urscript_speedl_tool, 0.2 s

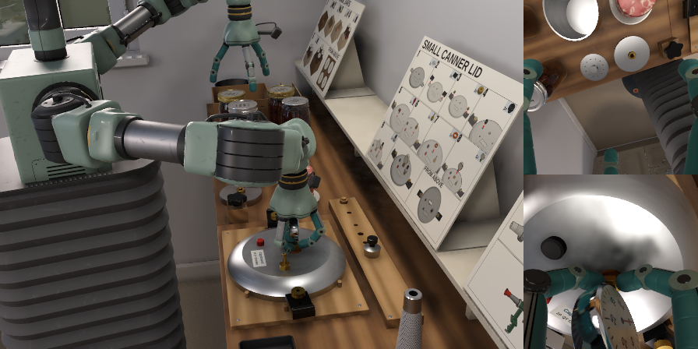R 35 631 975, 0 100 0, 45 0 -89, 14, tips 0 -15 132, 12 7 132, -13 7 132. L -65 374 1376, 0 100 0, 29 0 -96, 142, tips 0 82 147, 71 -41 147, -71 -41 147. Base. Camera 673, -2 43 90, 100 5 0

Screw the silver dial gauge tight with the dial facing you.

speedl(in_tool([0.002, 0.002, 0.002, 0.01, 0.00, 1.94]), a=5) # right
rq_move(255) # right
set_thumb([0.000, 0.000, 0.000]) # right
set_index([0.000, 0.000, 0.000]) # right
set_middle([0.000, 0.000, 0.000]) # right
speedl(in_tool([0.000, 0.000, 0.000, 0.00, 0.00, 0.00]), a=5) # left
rq_move(0) # left
set_thumb([0.000, 0.000, 0.000]) # left
set_index([0.000, 0.000, 0.000]) # left
set_middle([0.000, 0.000, 0.000]) # left
set_base([0.000, 0.000, 0.00])
